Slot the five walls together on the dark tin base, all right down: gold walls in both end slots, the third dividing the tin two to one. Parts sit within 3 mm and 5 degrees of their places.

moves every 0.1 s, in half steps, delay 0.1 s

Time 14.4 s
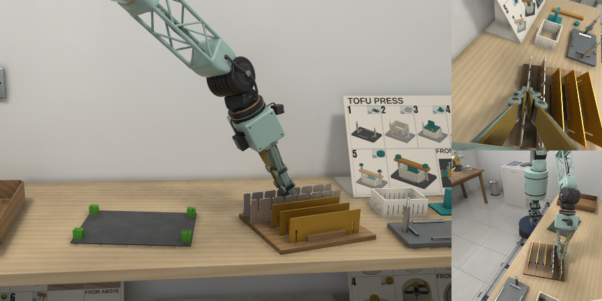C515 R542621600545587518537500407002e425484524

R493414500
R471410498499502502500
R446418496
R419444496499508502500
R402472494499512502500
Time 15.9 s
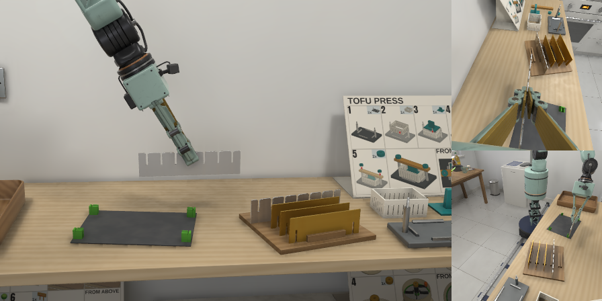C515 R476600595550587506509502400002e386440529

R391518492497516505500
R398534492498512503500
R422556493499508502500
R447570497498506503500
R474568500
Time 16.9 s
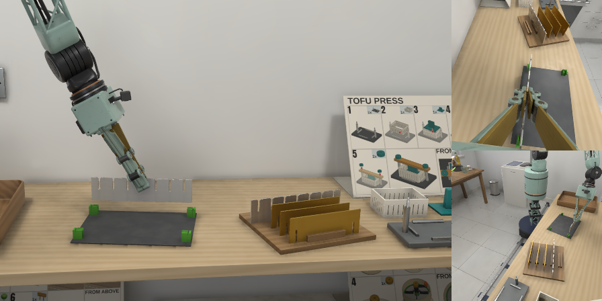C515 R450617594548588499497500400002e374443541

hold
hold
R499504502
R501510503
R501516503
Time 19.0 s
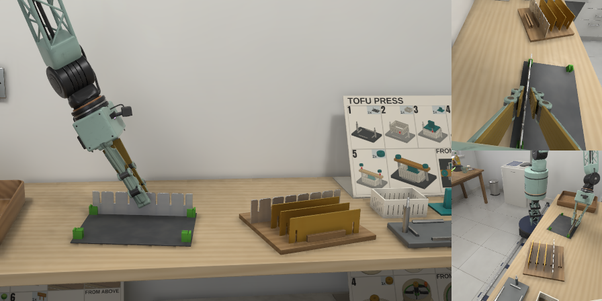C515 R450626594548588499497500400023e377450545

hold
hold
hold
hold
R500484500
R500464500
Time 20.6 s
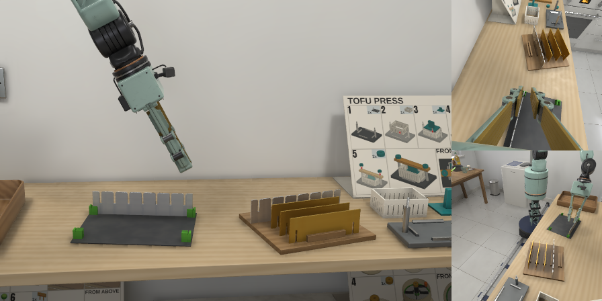C515 R481602591547588505513499401023e391441526

R614500489502482497500
R614498489502482497500
R615498488502482497500
R616500486504482498500
R616504489504484498500
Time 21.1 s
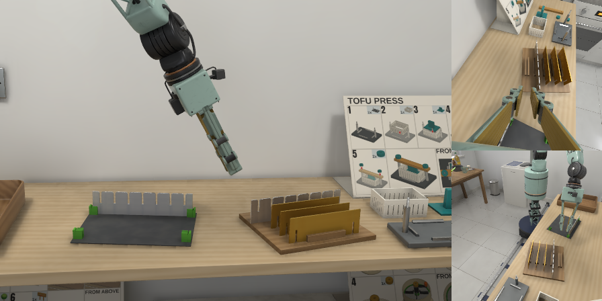C515 R510602588545589513528499404023e408450518

R614512492502486497500
R602526496502490497500
R588540499
R563544502503498495500
R536536504
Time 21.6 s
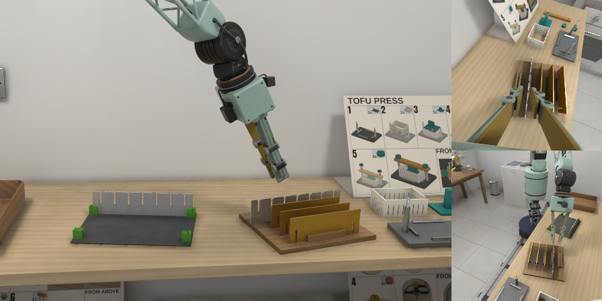C515 R535607587542589517537500407023e420465515

R515520502
hold
hold
hold
R503508502
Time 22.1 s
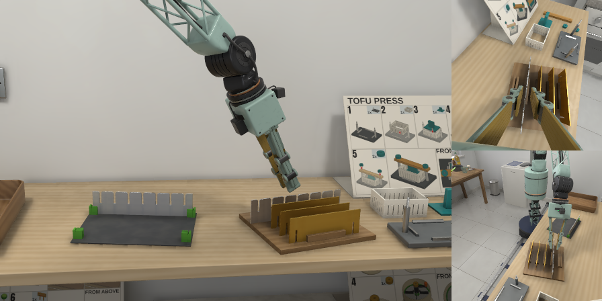C515 R540612587544588518537500407023e423470516

R508516503
R516530505
R519538507
R521546508
R521542508
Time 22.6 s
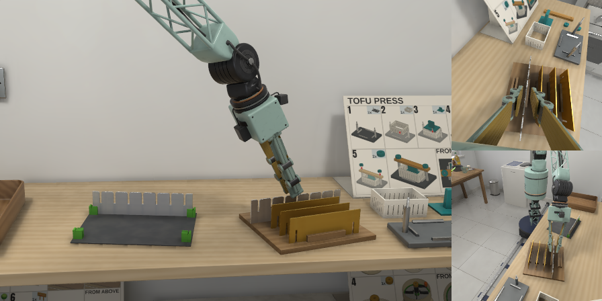C515 R543618588543588517537500407023e427479517

R517530506
R511520505
R503510502
R502504501
hold
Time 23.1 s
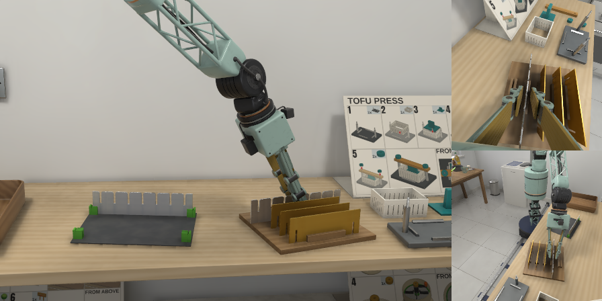C515 R546625590544588518537500407023e429484518

hold
R500500500500500500477
hold
hold
hold
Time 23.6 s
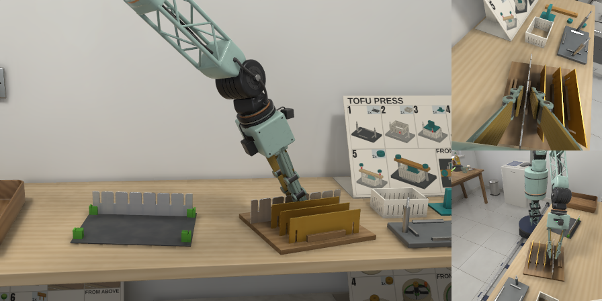C515 R546624590544588518537500407017e429484518

hold
hold
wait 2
R500484500
R498464499
R497434498
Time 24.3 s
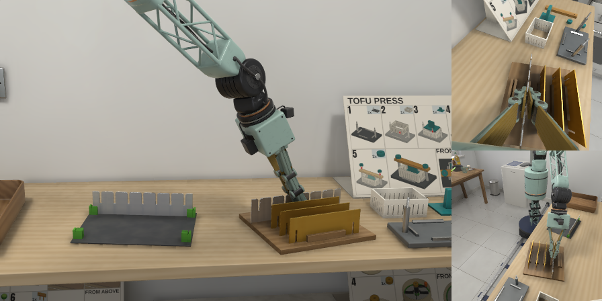C515 R546623590544588518537500407002e428483518

R494416498
R474410493
R449418484499504502500
R424444475498508499500
R407472467497510501500
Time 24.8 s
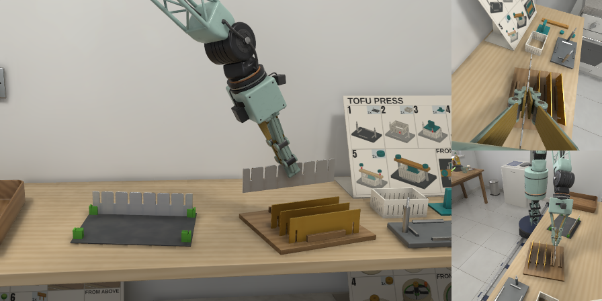C515 R539602587546587518536501407002e422466515

R399494464496512502500
R396500462497514505500
R395500464496516507500
R396502462495516504500
R398502463495516504500
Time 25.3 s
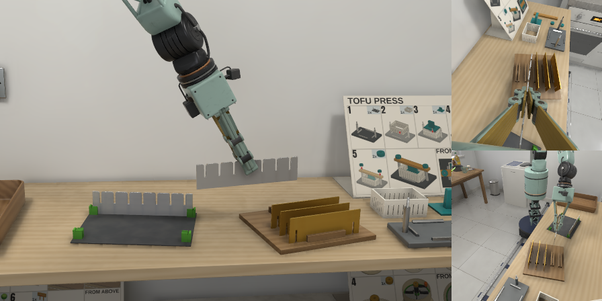C515 R509600577548587513524501403002e405443513

R397502465497516505500
R396502462497516505500
R394504461495516504500
R394504461496516502500
R395504464496516502500
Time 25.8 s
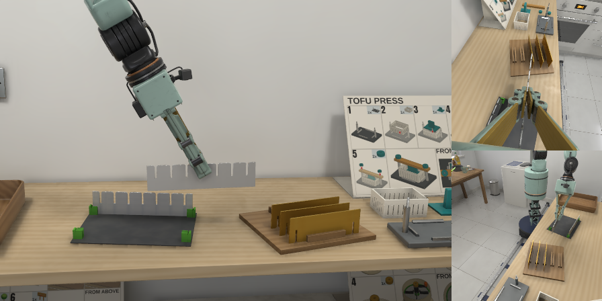C515 R485600569548587507513501401002e394433514

R396504462497516505500
R396508462497516505500
R397520460497514505500
R404534465496512502500
R426558474
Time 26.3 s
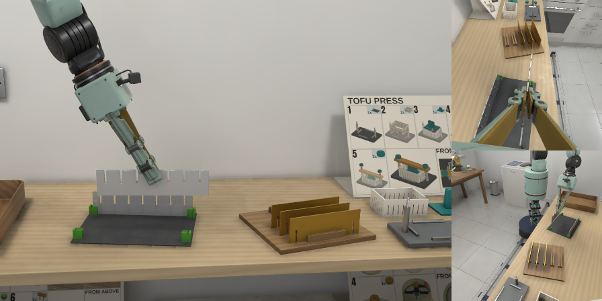C515 R456603559549587501500501400002e379424517

R452574481496504502500
R476570489498504503500
R489550495
R497522498
R500508500
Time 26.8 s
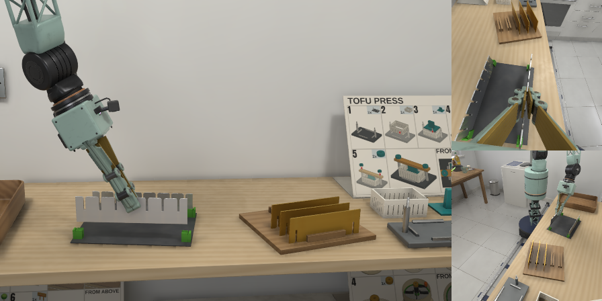C515 R449617556548588498497500400002e382433525

hold
hold
R500506500502498501500
R500514500
R500520500503500499500
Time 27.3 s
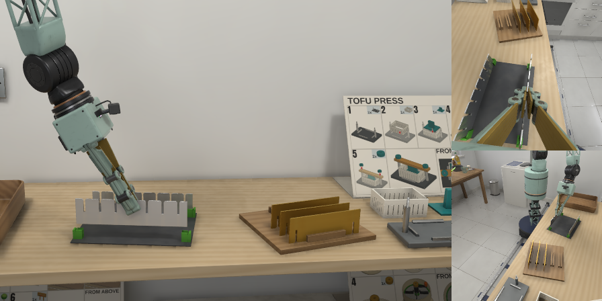C515 R449618556547588499498500400002e382433525

R499524502503500499500
R499528502
R500532500
R500524500
R500516500
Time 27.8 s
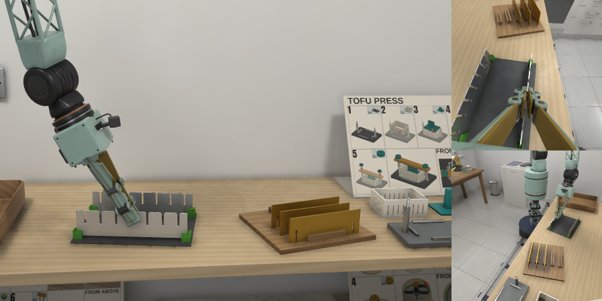C515 R449625556547588500498501400002e385438528

hold
hold
R500504500500500500517
hold
hold
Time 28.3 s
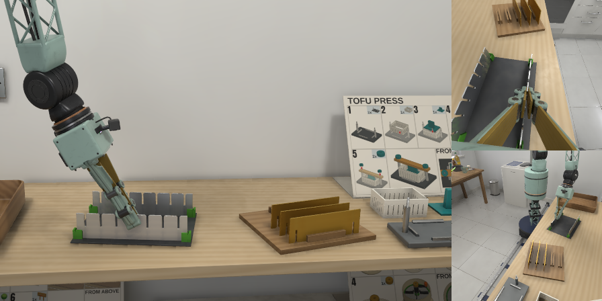C515 R449626556548588500498502400008e386439529

hold
R500498500
hold
hold
hold
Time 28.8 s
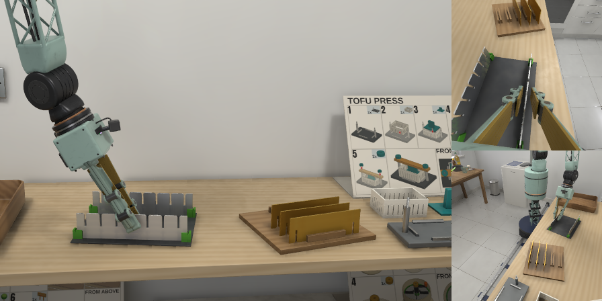C515 R449627556548588500498502400023e386440529

hold
R500498500
R500484500
R500466500
R500438500
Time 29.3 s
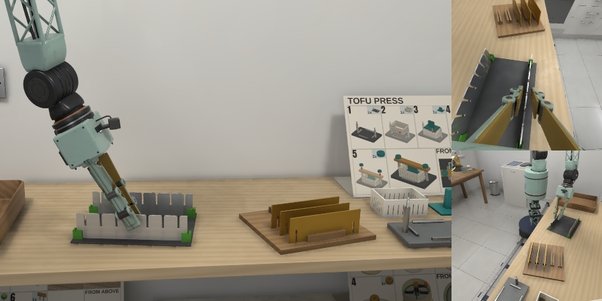C515 R449623556548588501498502400023e385437527

R504420500
R524412503499498502500
R550420508499494502500
R579446515499490502500
R597470519498488499500
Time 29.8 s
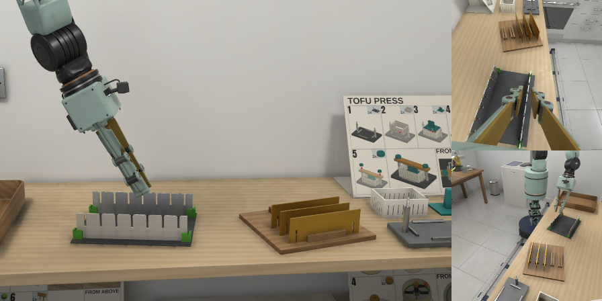C515 R458603558547588502502501400023e381425516

R606490523498486499500
R607496521501486498500
R607496521501484498500
R609496522502484497500
R609496522502484497500
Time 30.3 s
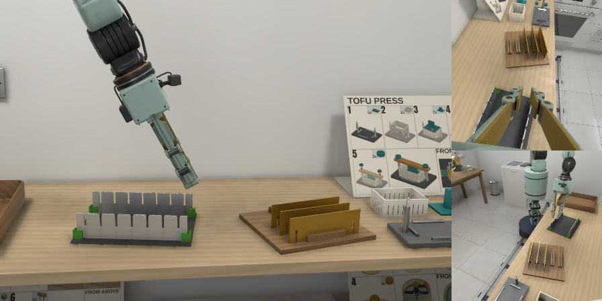C515 R483602563545589506514500401023e392430512

R606498520502484497500
R606498520500484496500
R606498520502486494500
R606496520502486497500
R607498518502484497500
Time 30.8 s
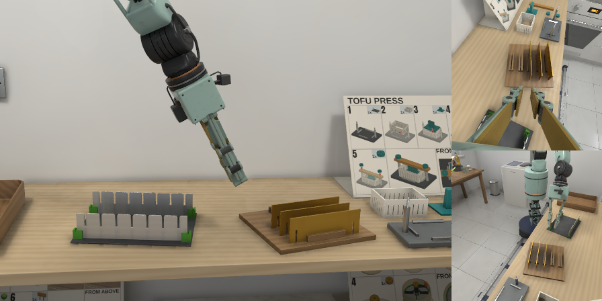C515 R510602569544589512526500404023e406441510

R609504520503486495500
R609512520503488495500
R599524520502492494500
R588536518502494494500
R564544515
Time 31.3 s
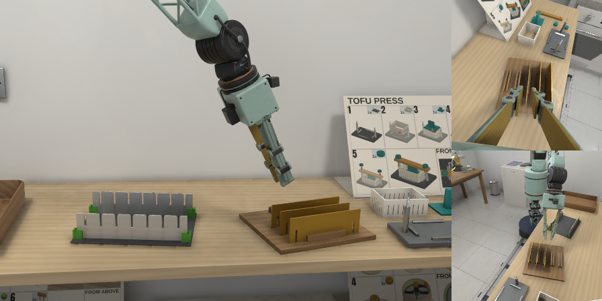C515 R538606575542589516536500407023e423461509

R541538507
R517524504
R506510502
hold
hold
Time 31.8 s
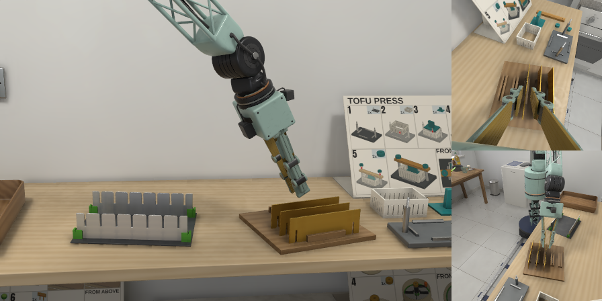C515 R544611576544588517537500407023e426468510

R503508499500500500500
R508518503
R516532505
R519540507
R521542508
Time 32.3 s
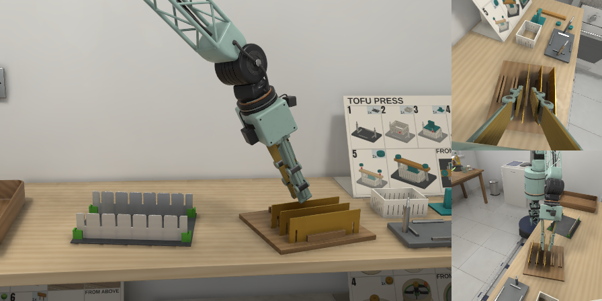C515 R547617577544588517537500407023e429474511

R521542508
R517532506
R511522502
R504508500
R502504501
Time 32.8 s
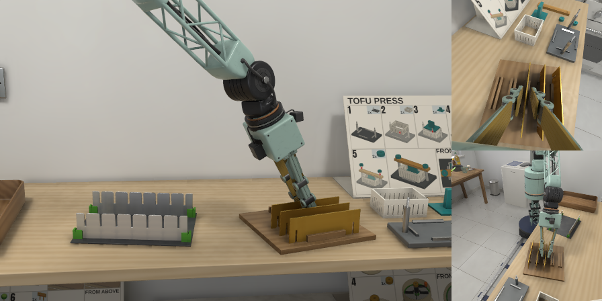C515 R550624579544588517537500407023e432482512

hold
R500500500
R500500500500500500477
hold
hold
hold
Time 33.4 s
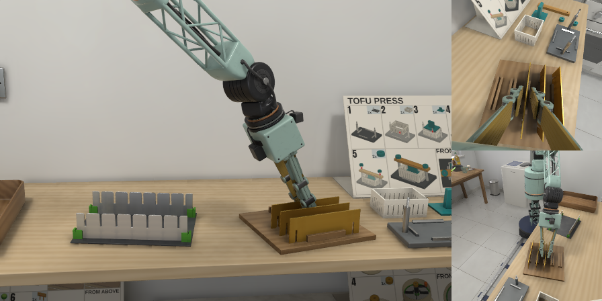C515 R550624579544588517537500407018e432482513

hold
hold
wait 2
R500484500
R500464500
R498436499
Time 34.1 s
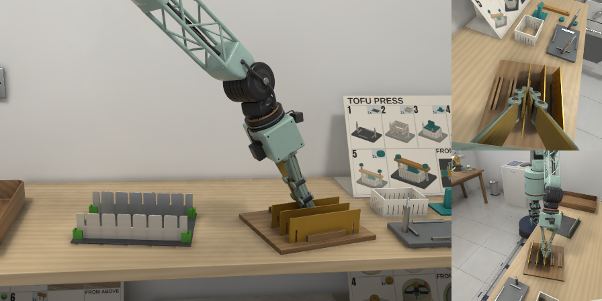C515 R550624579544588517537500407002e431481512

R494418498
R472410499499498502500
R449416498500496500500
R423442498499488502500
R404472498498480503500
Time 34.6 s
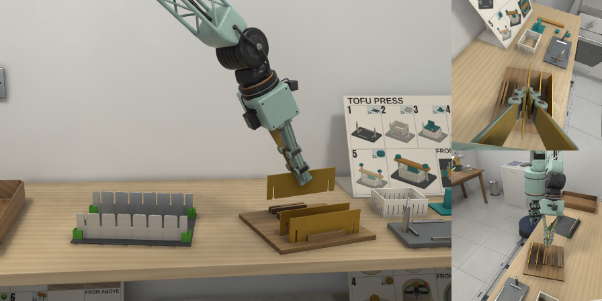C515 R545604579545587519538500408002e424465509

R397494498498474503500
R400498497498470503500
R410500497498470506500
R418502498498472506500
R424504496498474506500
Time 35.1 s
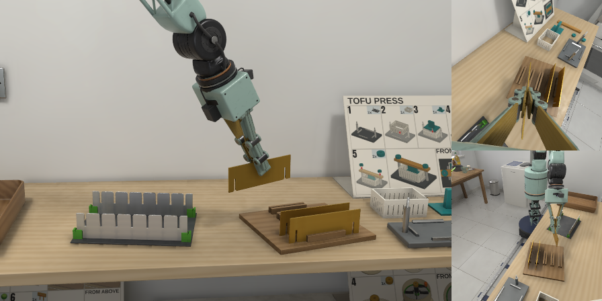C515 R520600578541587528558499418002e413446506

R430502498500474504500
R432502499500476504500
R433500500500476504500
R432500499500476504500
R430502498500476504500
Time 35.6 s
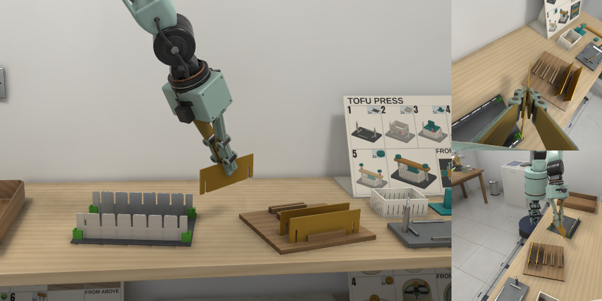C515 R501600577533587535574499433002e408438503

R425504499501474503500
R419502500501472503500
R413502499501470503500
R404502498500468504500
R395502497500464504500
